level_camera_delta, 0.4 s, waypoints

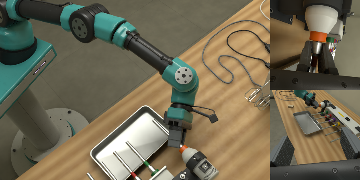R -482 689 331, 96 21 18, 24 -31 -92, 94. L 25 884 397, -23 39 -89, -36 -88 -30, 17. Camera 978, -9 82 56, 99 11 0

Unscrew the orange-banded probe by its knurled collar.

R500500500 L500500500500500500512
